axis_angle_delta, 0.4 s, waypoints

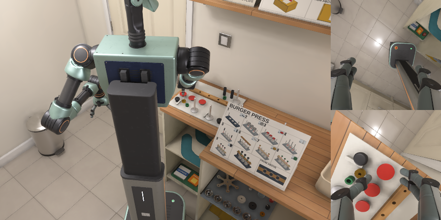R 586 -147 61, 0 0 -100, 100 10 0, 62, tips 0 -40 146, 12 39 147, -12 39 147. L 215 284 126, 0 0 -100, 0 -100 0, 126, tips 0 75 145, 12 -74 147, -12 -74 147. Base. Camera -912 -243 1203, 74 11 -66, 12 -99 -3

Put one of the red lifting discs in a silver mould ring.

right position: -0.1 -0.1 -1.1; rotation: -0.75 -0.18 -0.63 0.2; gripper: 6.3; thumb: 0.0 0.0 0.0; index: 0.0 0.0 0.0; middle: 0.0 0.0 0.0
left position: 0.0 0.0 0.0; rotation: 0.83 0.55 0.06 0.1
base: 0.0 0.0 0.0
